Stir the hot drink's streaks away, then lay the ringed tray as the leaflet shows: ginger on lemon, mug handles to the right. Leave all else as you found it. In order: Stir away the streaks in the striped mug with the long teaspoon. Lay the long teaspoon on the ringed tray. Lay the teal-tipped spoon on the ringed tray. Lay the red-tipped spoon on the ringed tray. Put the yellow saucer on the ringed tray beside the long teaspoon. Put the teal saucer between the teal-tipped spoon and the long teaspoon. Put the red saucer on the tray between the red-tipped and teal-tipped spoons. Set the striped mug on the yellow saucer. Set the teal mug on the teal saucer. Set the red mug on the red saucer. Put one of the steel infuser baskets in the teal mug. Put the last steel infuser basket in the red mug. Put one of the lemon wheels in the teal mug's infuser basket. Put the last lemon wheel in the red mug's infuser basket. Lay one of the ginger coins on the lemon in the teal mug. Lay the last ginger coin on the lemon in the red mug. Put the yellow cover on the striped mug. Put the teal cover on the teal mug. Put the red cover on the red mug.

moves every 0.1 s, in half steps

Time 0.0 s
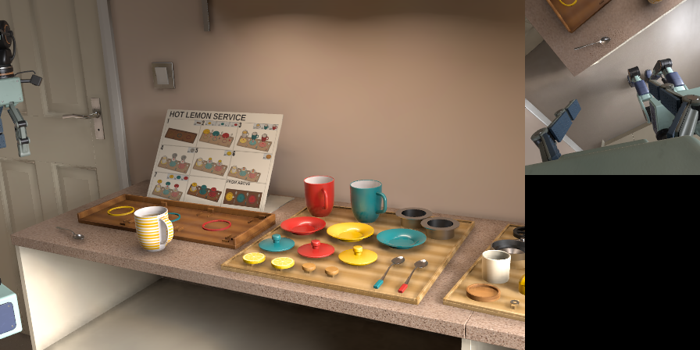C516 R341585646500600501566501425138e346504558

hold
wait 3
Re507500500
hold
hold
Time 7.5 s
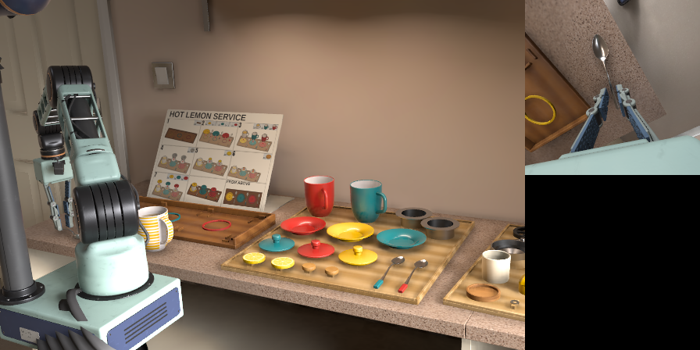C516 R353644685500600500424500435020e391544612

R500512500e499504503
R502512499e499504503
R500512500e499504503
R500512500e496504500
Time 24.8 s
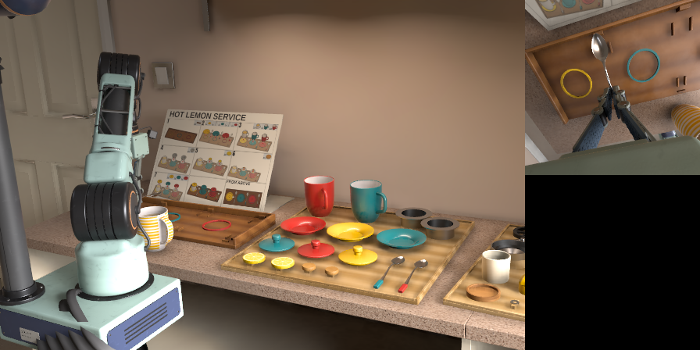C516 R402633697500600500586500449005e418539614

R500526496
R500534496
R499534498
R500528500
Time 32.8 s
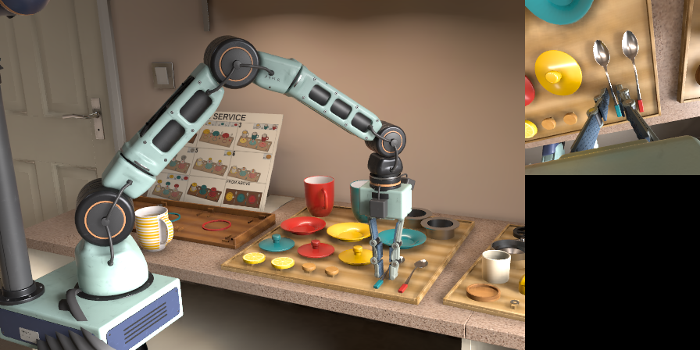C516 R557644577500600500587500451019e483530558

hold
hold
hold
hold
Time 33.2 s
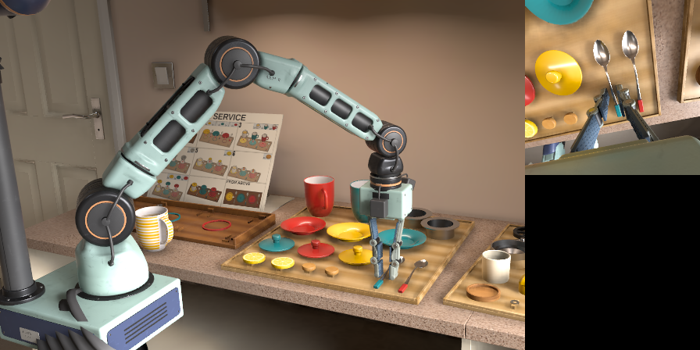C516 R557644577500600500587500451019e483530558

R500500500500500500481
hold
hold
hold
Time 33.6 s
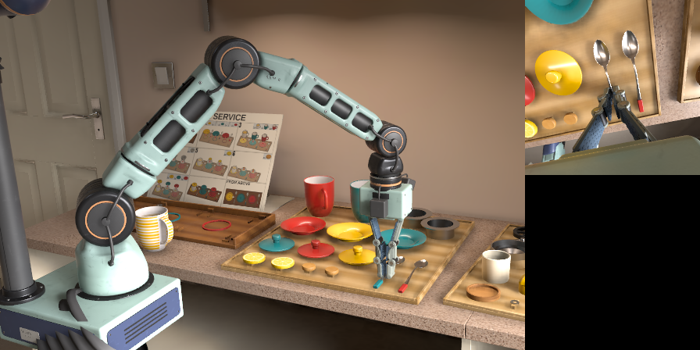C516 R557644577500600500587500451004e483530558

hold
hold
hold
hold
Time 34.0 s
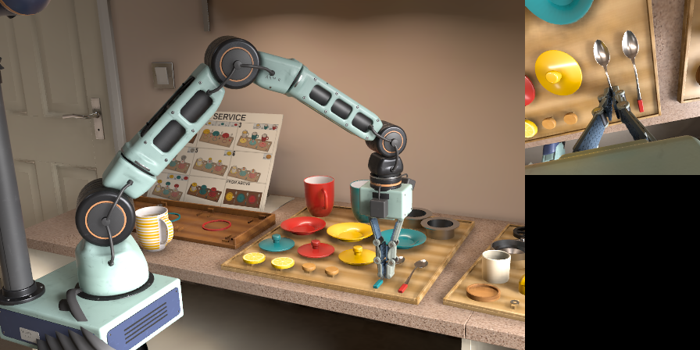C516 R557644577500600500587500451003e483530558

R500484500
R496466505
R479450519
R458448536
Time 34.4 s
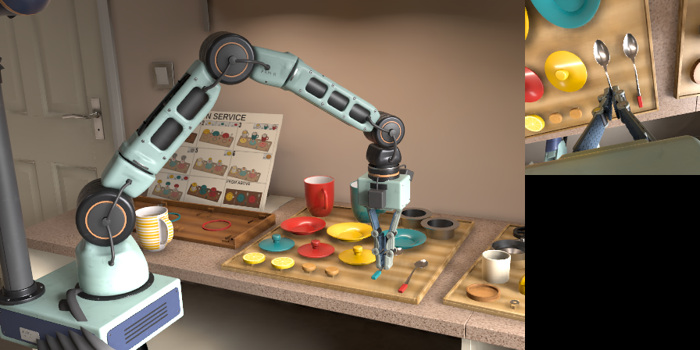C516 R555638578500600500587500451003e480527558

R438460552
R423480563
R416492570
R414496571
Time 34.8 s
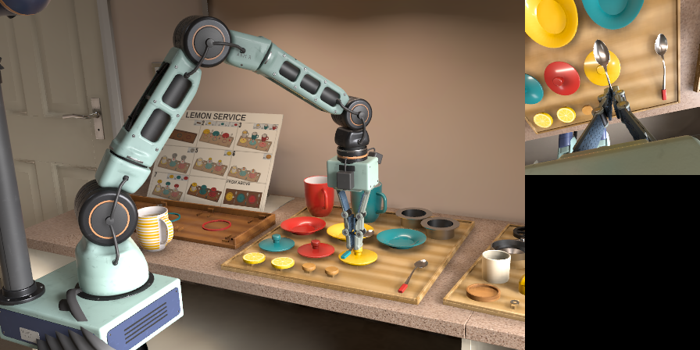C516 R540632591501600500587499451003e469519562

R415496572
R417496571
R416496570
R417496569498502501500
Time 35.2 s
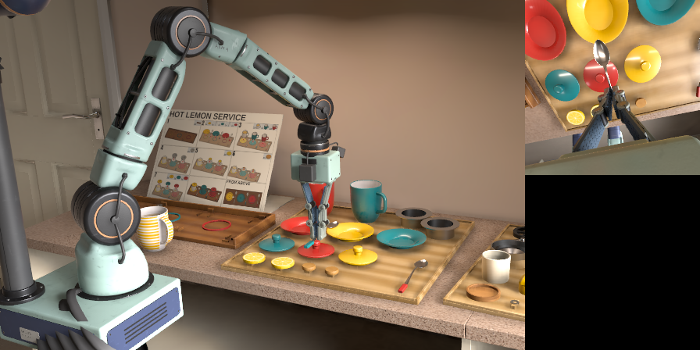C516 R521631607501600500587500451003e459515566

R416496570
R417498571
R417496569
R417496569
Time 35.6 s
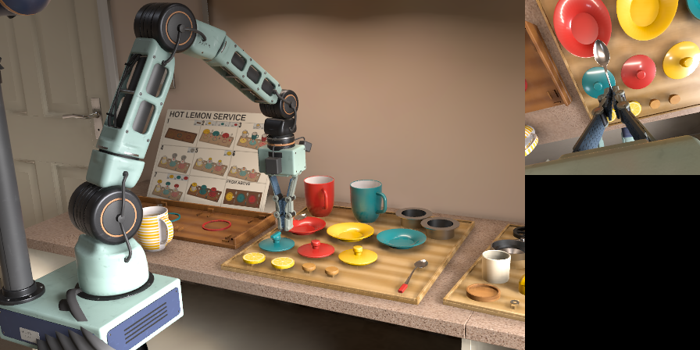C516 R503631623500600499587499450003e452513570

R417496569
R418498570
R418496570
R417496571
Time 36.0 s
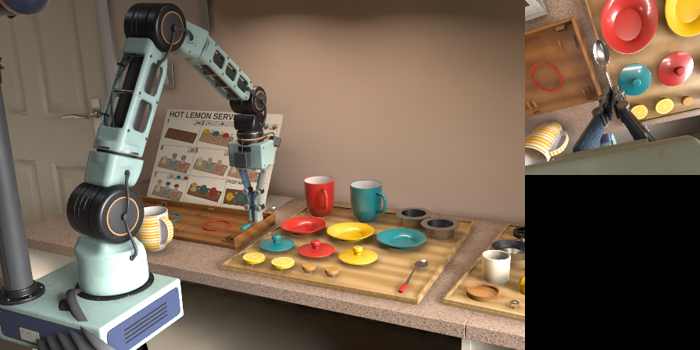C516 R485630639500600499587500450003e446513576

R416496570
R416498570
R417498571
R417496571
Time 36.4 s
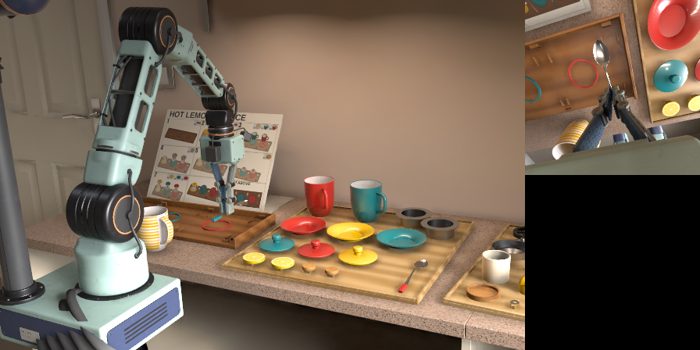C516 R467629655500600499587500450003e442516583

R418496570
R416496570502502499500
R417500569
R424504565
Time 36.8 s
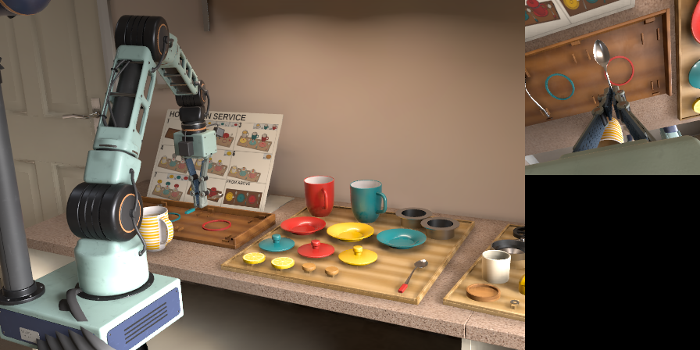C516 R449629670501600499586499449003e437520592

R445516548
R466526529
R485520513
R498510504
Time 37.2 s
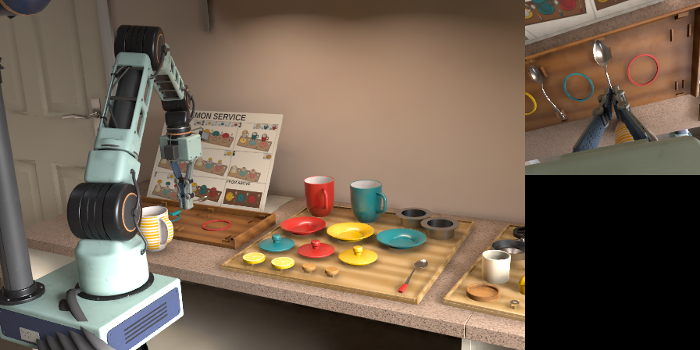C516 R440633678500600500586499449003e434524599

hold
hold
R500500500
hold
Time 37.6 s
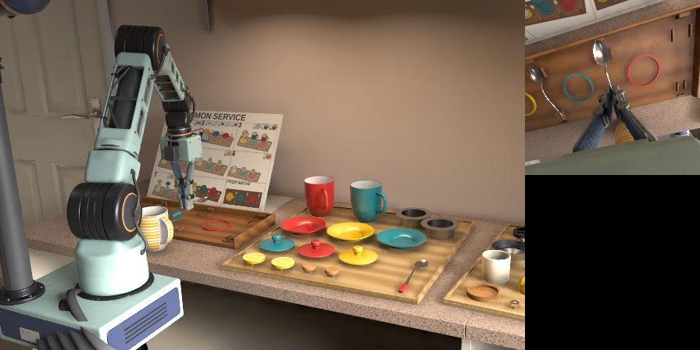C516 R440633678500600500586500449003e434524599

hold
R499514498500502500500
R500526496500504500500
R500534496500504500500
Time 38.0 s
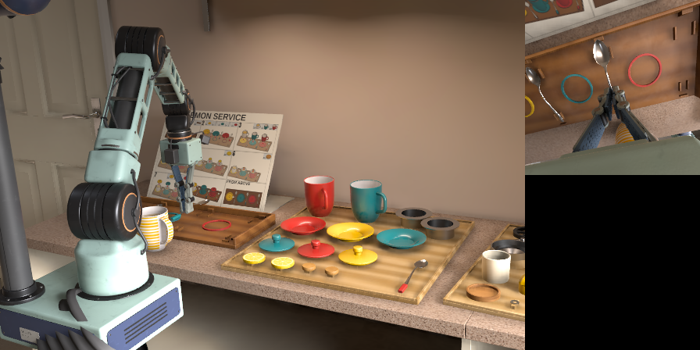C516 R440636677500600500585500448003e434525600

R501534497
R500528500
R500520500
R499512498
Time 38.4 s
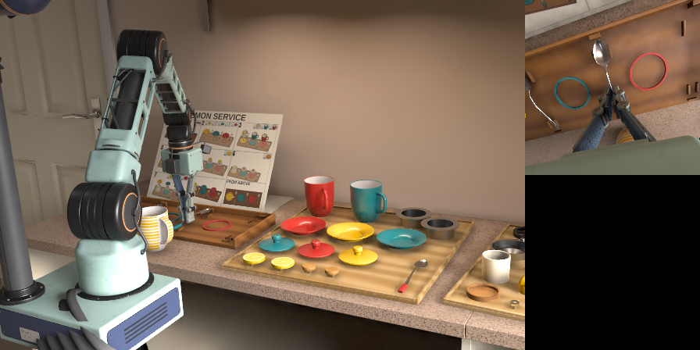C516 R440642677500600500585500447003e435527602

hold
hold
hold
R500500500500500500510
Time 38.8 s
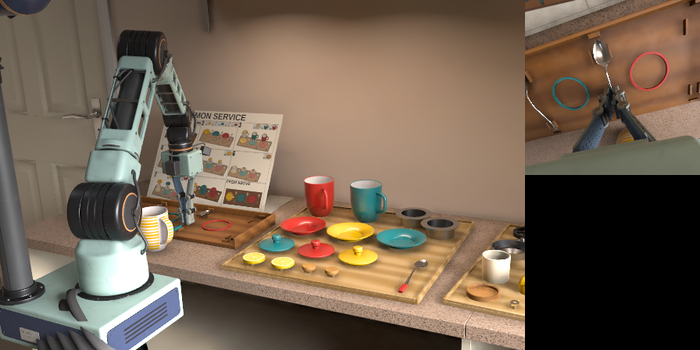C516 R440643677500600500585500447003e435527602

R500500500500500500509
hold
hold
hold
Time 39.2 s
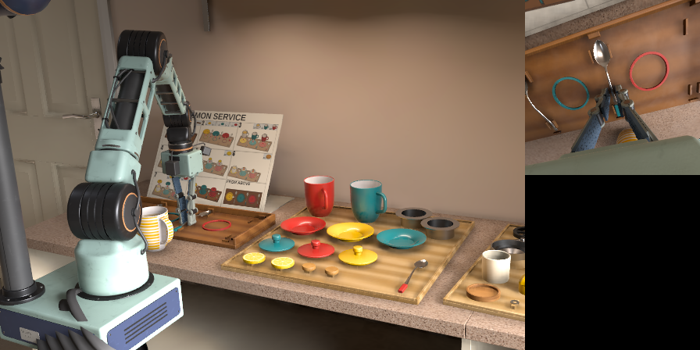C516 R440643677500600500585500447015e435527602

hold
R500482500
R505464497
R520444483
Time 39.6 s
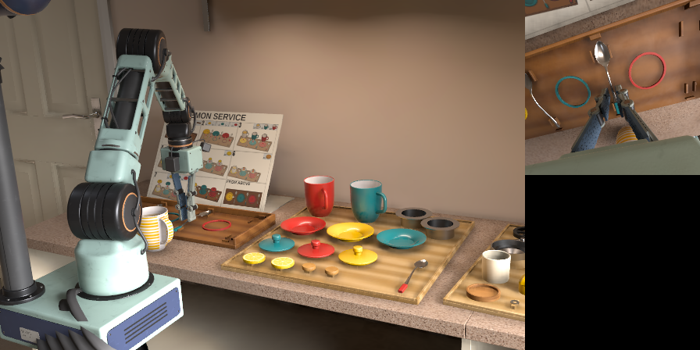C516 R440639677500600500585500447015e434526600

R539436468500500500503
R561448450
R578472439498500501505
R585488432
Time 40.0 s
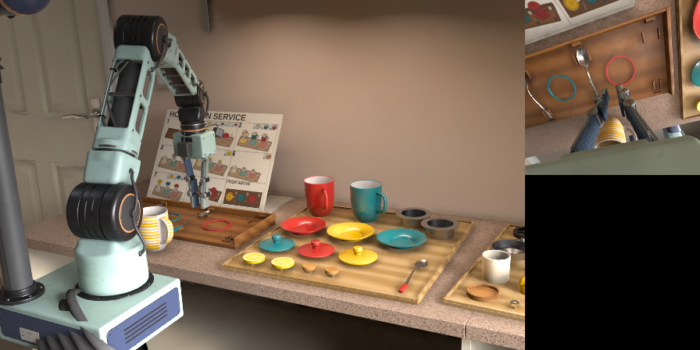C516 R453628666500600500585500447020e438518590

R584496430500498500500
R584500430
R589502430498500501505
R587502431498500501500
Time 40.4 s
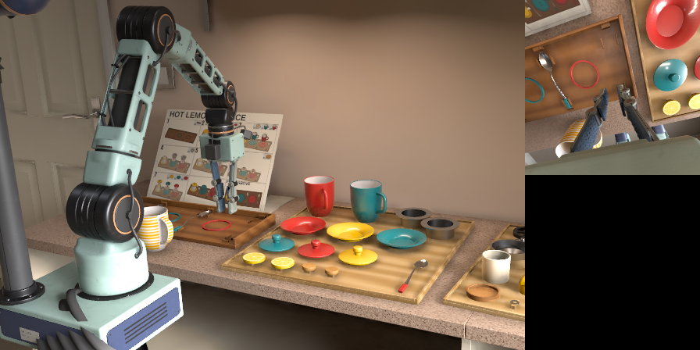C516 R472628651500600500585501448025e442514580

R585500432
R584500430499498498500
R586502429499498498504
R587502431
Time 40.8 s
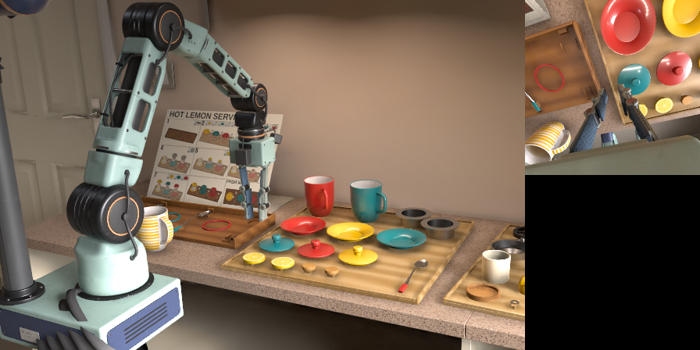C516 R490628635500600500586500449029e447513574

R587500431e531502473
R587500431
R585500432500500500504
R585502432
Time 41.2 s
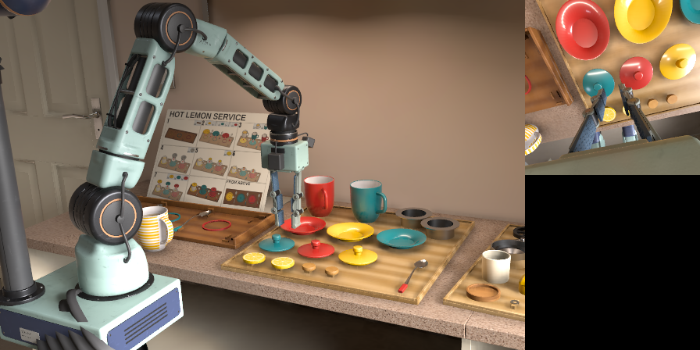C516 R509628620500600501586500449033e454514568

R584502430
R586502429499498498503
R587500431499498498505
R587502431
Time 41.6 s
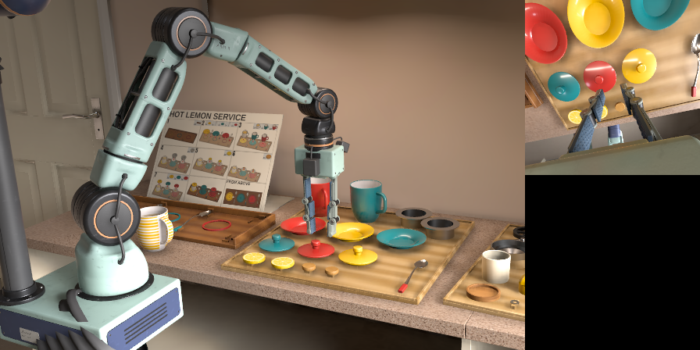C516 R528629604500600500587500450038e462516565

R585502432
R587502431
R588500428500498500504
R585502432
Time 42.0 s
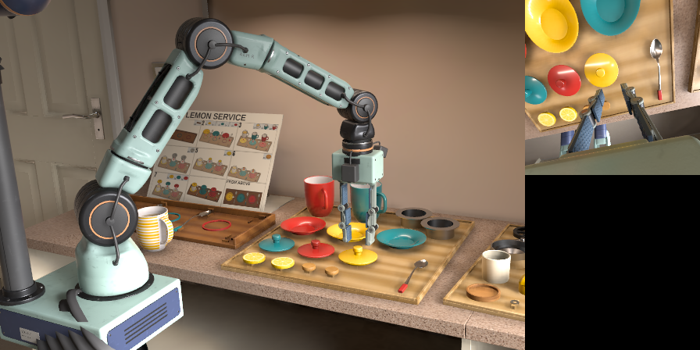C516 R547629588499600500587501450042e472522561

R585502432
R584508433
R578516439
R552530458
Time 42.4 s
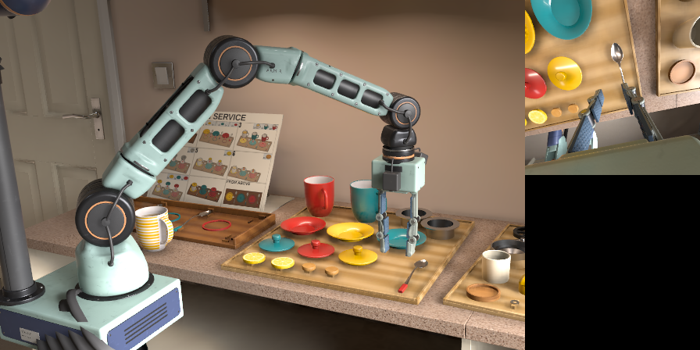C516 R564631574499600500587501451042e484531557

R528540477499498498503
R513530490
R504512500
hold
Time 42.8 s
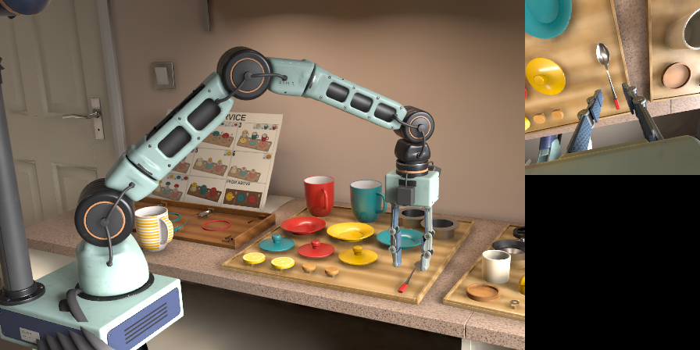C516 R568636570499600500587500451045e488535556

R498502501
hold
hold
hold
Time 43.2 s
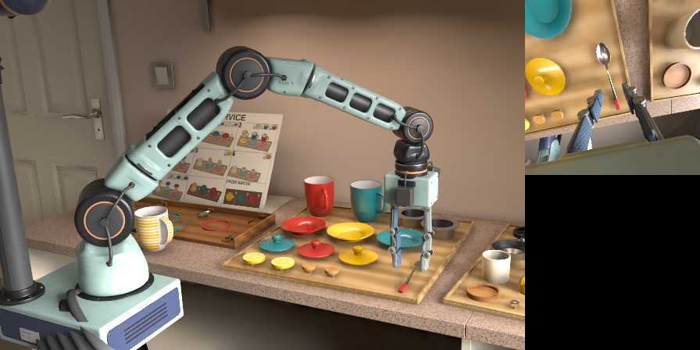C516 R568637570500600500587500451045e488535556

R500502500500500500474
R500506500
R500510500500502500500
R499512498
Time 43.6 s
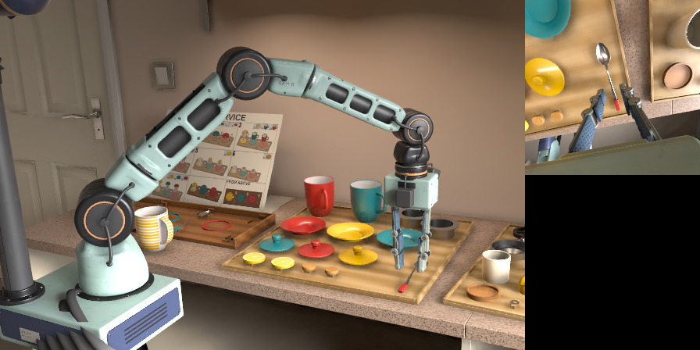C516 R568638570500600500587500451028e488535556

R499512498
R499512498
R500512500
R500512500
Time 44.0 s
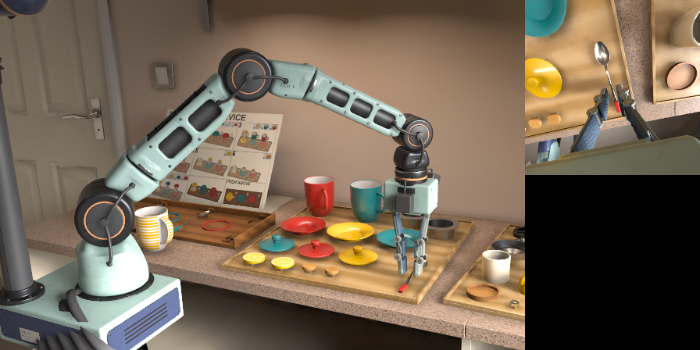C516 R568640570500600500587500451019e489536556

R500512500
R500512500
R500510500
R500510500
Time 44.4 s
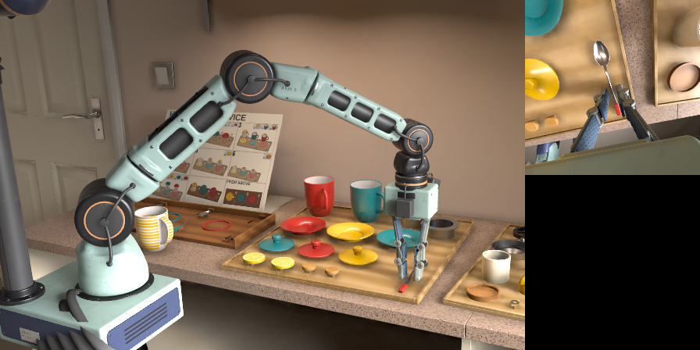C516 R568643570500600500587500451019e490537556

R500512500
R500512500
R500500500
hold
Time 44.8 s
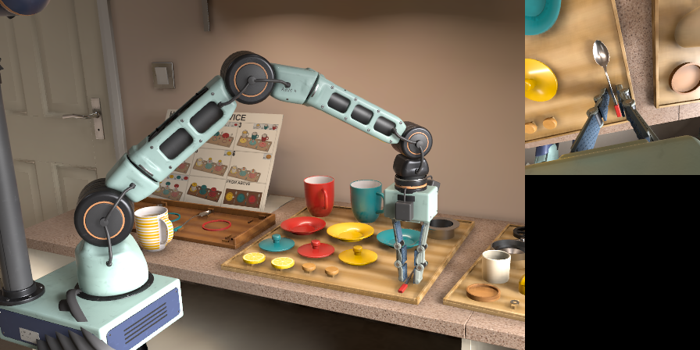C516 R568644570500600500587500451019e490537556

hold
hold
hold
hold
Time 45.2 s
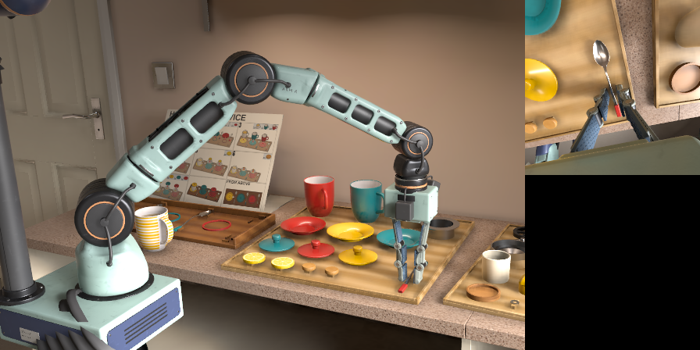C516 R568644570500600500587500451019e490537556

R500500500500500500481
hold
hold
hold
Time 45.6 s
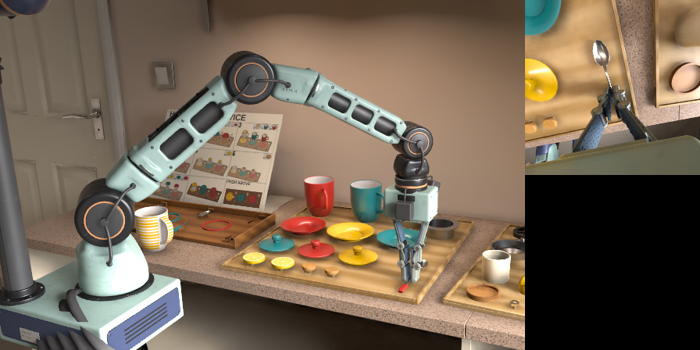C516 R568644570500600500587500451005e490537556

hold
hold
hold
hold
